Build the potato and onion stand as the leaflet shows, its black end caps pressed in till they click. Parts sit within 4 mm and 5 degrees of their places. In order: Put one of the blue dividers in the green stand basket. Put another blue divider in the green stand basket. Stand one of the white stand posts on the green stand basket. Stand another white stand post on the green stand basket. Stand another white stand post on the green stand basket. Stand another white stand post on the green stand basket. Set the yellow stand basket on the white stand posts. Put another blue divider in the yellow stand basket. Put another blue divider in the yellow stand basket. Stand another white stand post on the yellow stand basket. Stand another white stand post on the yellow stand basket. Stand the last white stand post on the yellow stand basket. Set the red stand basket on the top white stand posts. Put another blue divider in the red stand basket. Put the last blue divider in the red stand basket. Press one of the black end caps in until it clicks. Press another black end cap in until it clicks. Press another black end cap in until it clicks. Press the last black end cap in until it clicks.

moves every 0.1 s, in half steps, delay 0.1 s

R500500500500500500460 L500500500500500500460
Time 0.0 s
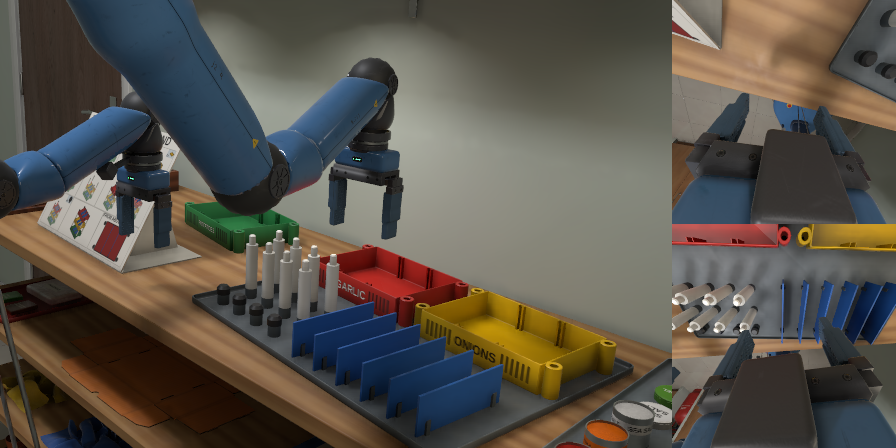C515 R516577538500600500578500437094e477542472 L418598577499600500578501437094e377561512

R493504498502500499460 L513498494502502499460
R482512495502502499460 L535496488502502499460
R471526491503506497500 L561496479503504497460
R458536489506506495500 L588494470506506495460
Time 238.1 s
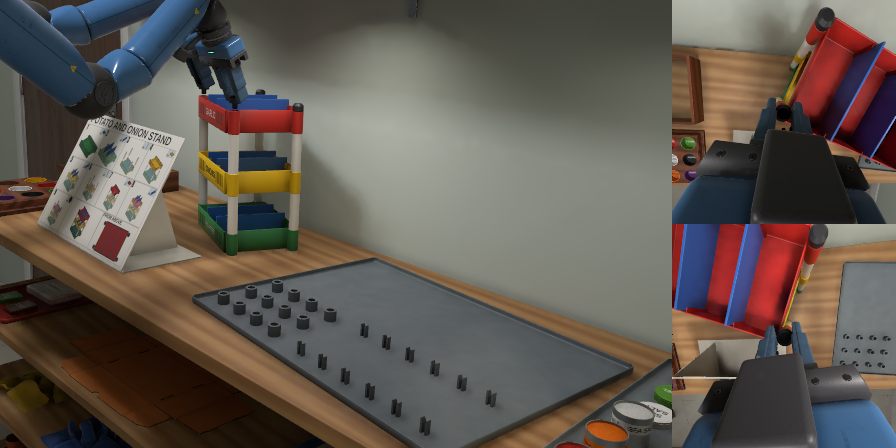C515 R451540647528591532577499437023e396531574 L425540708534590526562500422024e344507644

hold
hold
hold
L501500499
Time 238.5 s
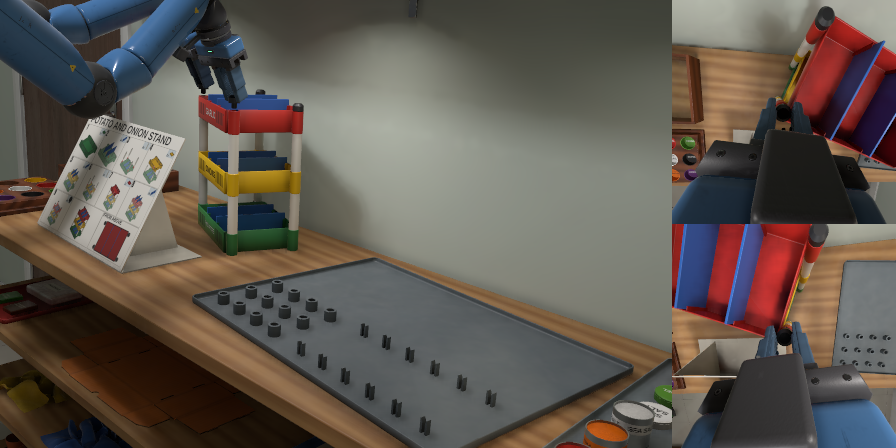C515 R451539646528590533577499437023e396531574 L425540707534590526562500422024e344507644

R500498497
R500498497
hold
hold
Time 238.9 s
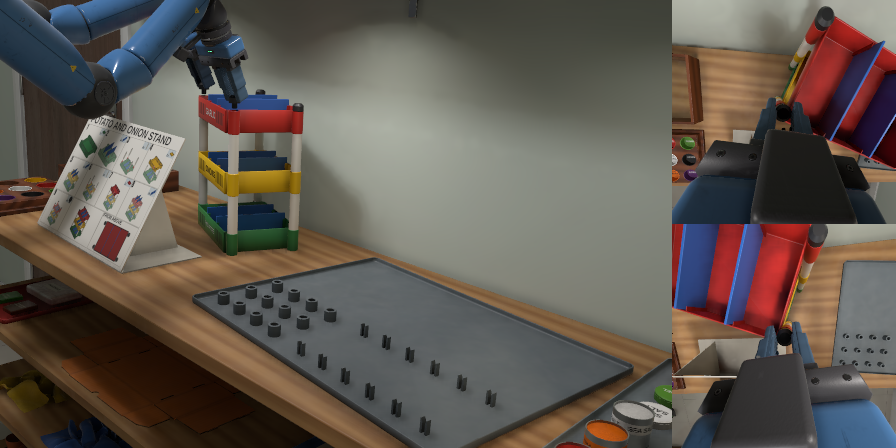C515 R451539646528590533577499437023e396531574 L425540707534590526562500422024e344507644

hold
R500500500
R499504501501500499500 L500502500
R499506501 L500506500503500500500
R499508501 L499508499
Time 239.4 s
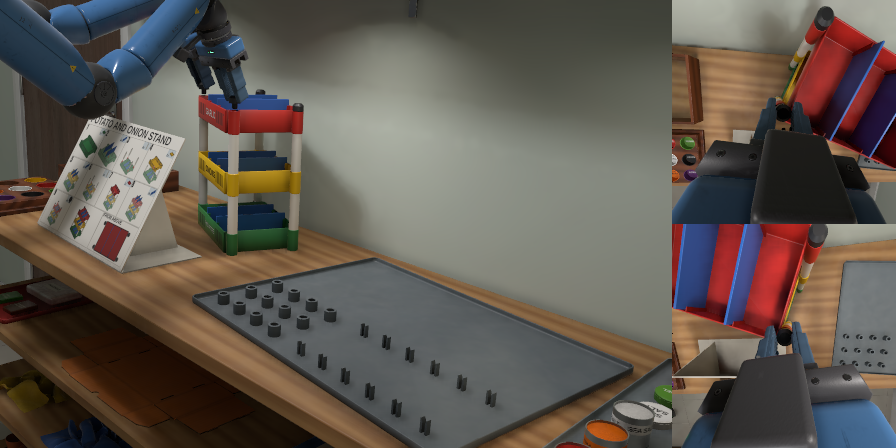C515 R451540647528590533577499437023e396532573 L425540707534590527562500422024e344508644

R499510499 L499508499
R499510499 L500510500
R500510500 L500514500
R500512500 L500510500
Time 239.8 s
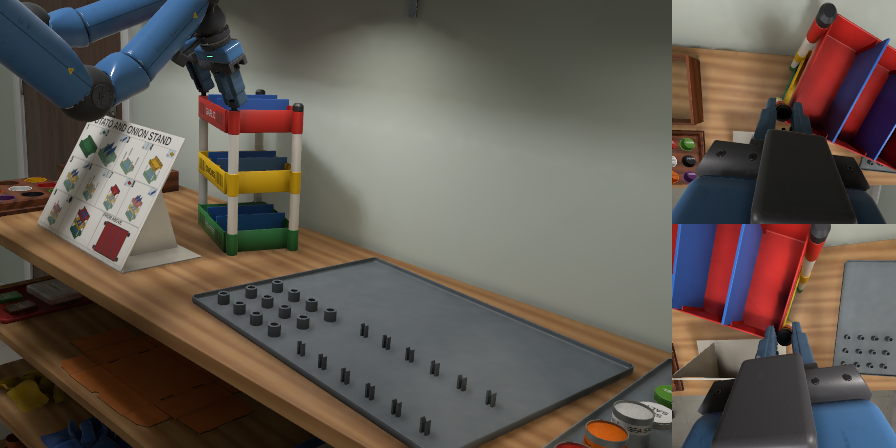C515 R451542647528590533577499437023e395533573 L425542707534590528562501422024e344509644

R500510500 L500508500
R500506500 L500506500
hold
L500508500
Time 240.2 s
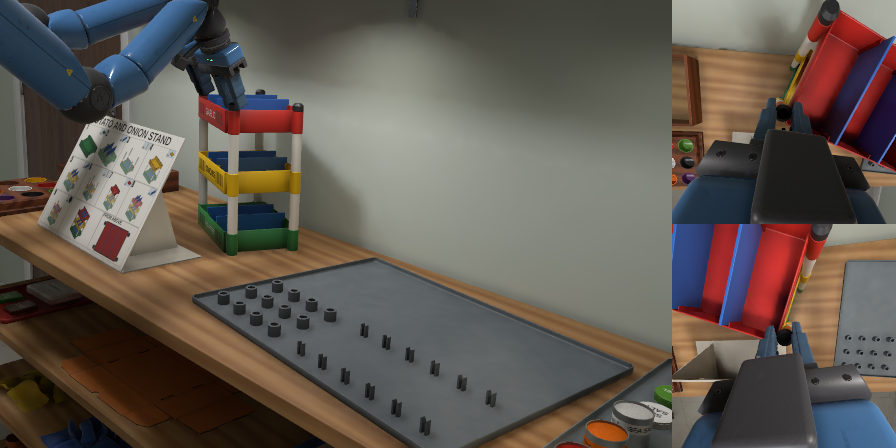C515 R451543647529590534577499437023e395533572 L425543707534590528562501422024e343509644

hold
hold
R501510501 L501510501
R501514501 L501514501
R503518503 L503520503
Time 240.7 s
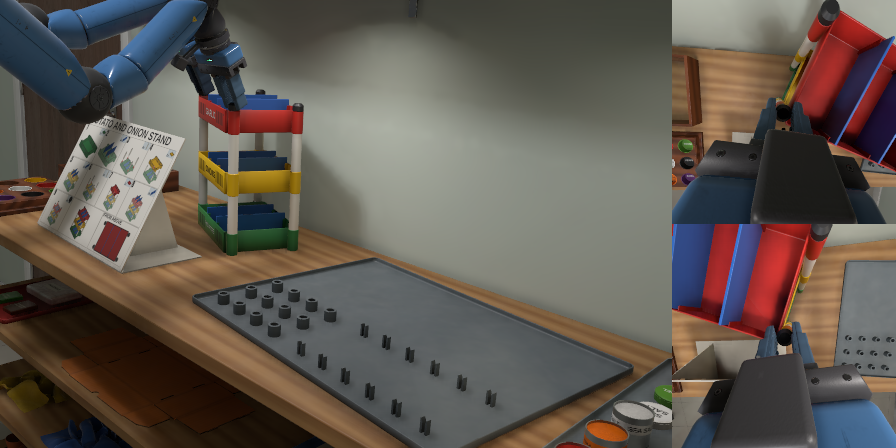C515 R451543647529590534577499437023e395533572 L425543707534590528562501422024e343509644

R504522504 L504522504
hold
R504518504 L503518503
R503512503 L503512500
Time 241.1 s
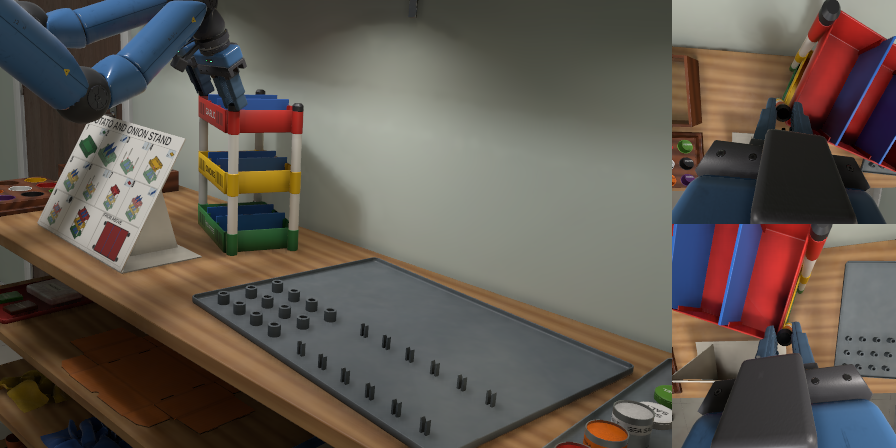C515 R451543647529589534577499437023e395533572 L425544707535589528562501422024e343509644

R500504500 L501504499
R500502500499500501500 L501502499
hold
hold
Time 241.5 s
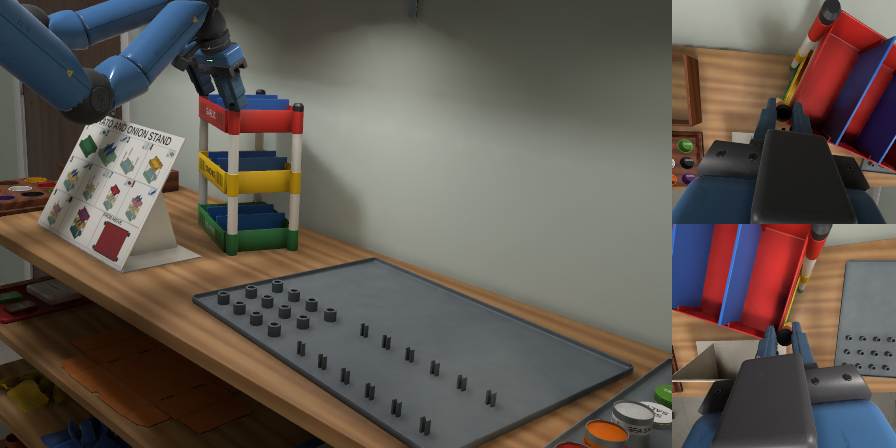C515 R451543647528590534577499437023e395533572 L425544707534590528562500422024e343509644

R500502500500500500517 L499502499500500500517
hold
hold
hold
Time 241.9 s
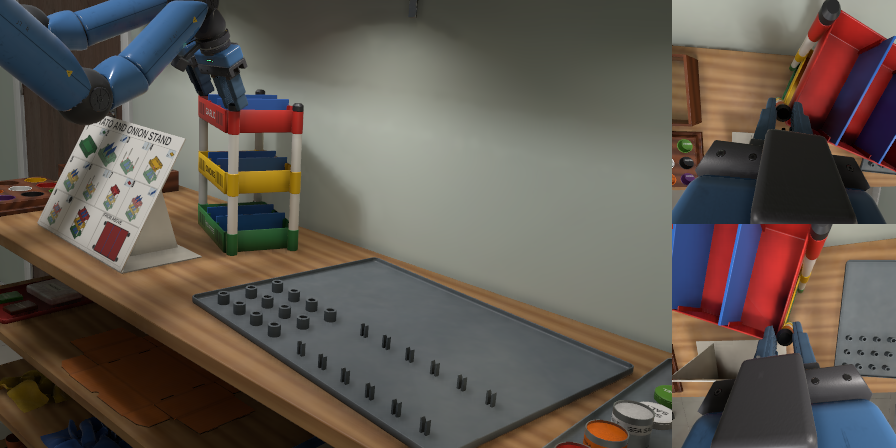C515 R451544647528590534577500437040e395534572 L425544707534590528562500422036e343510644

hold
L500498500
R500494497 L500494500
R504472496 L494472503
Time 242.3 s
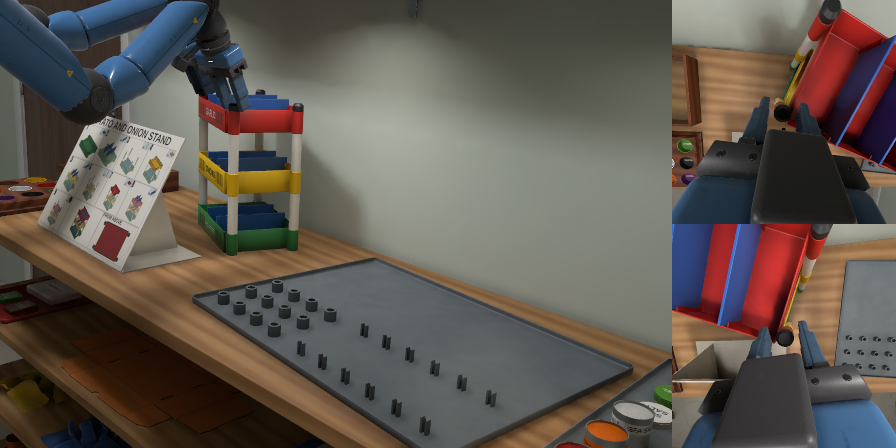C515 R451543646528590534577499437040e395533572 L425544707534590528562500422041e343509644

R512450487 L486450512
R533446465 L467446535
R552454445 L448454553
R551466446 L448466553
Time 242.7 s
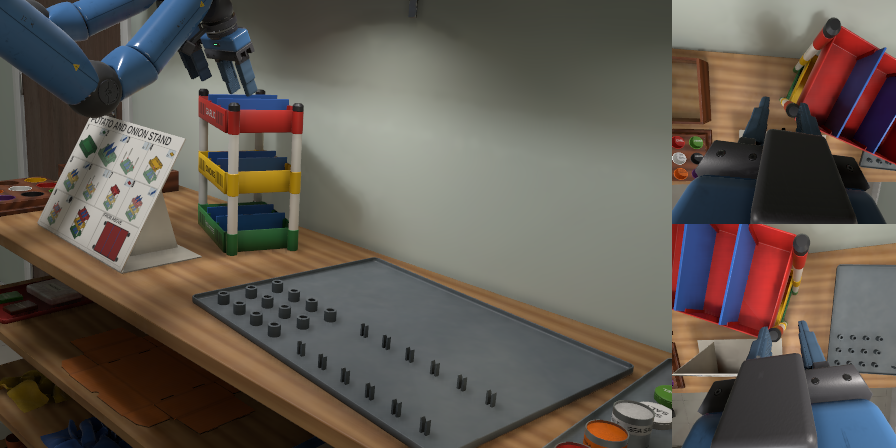C515 R458533639528590534577499437040e401529571 L418533714534590528562500422041e341506648

R537480461 L460478539
R521490478 L478488520
hold
R500498500
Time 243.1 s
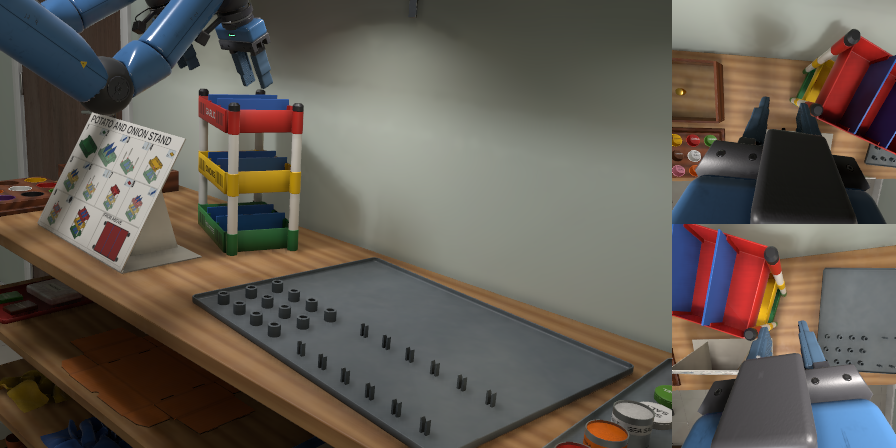C515 R463530634528590534577500437040e404528569 L413530720534590527562500422041e338505652

hold
hold
hold
hold
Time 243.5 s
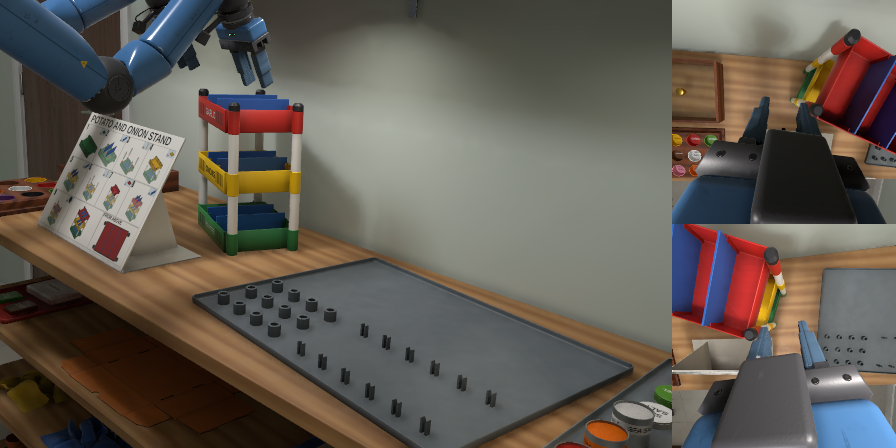C515 R463530634528590534577499437040e405528569 L413530720534590528562500422041e339505652

hold
hold
hold
hold
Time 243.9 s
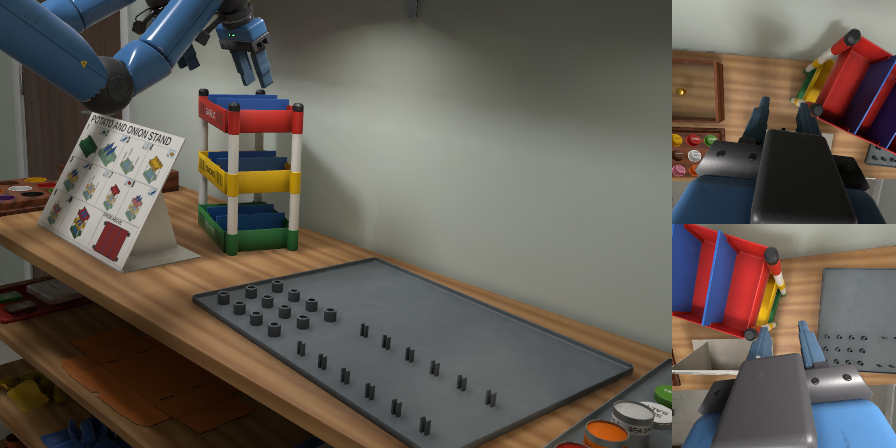C515 R463530634528590534577499437040e404528569 L413530720534590528562500422041e339505652

done
